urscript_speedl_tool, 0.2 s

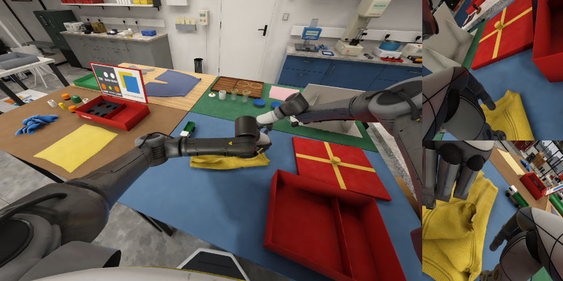R 261 538 565, 0 99 13, -100 -1 6, 21, tips 14 25 134, 17 76 135, 7 47 80, -11 43 72. L 219 535 430, -5 99 15, -94 0 -33, 23, tips 14 -23 135, 16 -77 136, 7 -47 80, -11 -44 71. Base. Head 9 46. Camera 626, 0 72 69, 100 0 0

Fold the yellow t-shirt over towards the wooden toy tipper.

speedl(in_tool([0.003, -0.023, 0.050, -0.04, -0.04, -0.43]), a=5) # right
rq_move(204) # right
set_thumb([0.000, 0.000, 0.000]) # right
set_index([0.000, 0.000, 0.000]) # right
set_middle([0.000, 0.000, 0.000]) # right
set_ring([0.000, 0.000, 0.000]) # right
speedl(in_tool([0.062, -0.121, 0.039, 0.07, -0.08, 0.50]), a=5) # left
rq_move(201) # left
set_thumb([0.000, 0.000, 0.000]) # left
set_index([0.000, 0.000, 0.000]) # left
set_middle([0.000, 0.000, 0.000]) # left
set_ring([0.000, 0.000, 0.000]) # left
set_base([0.000, 0.000, 0.00])
set_head([0.00, 0.00])
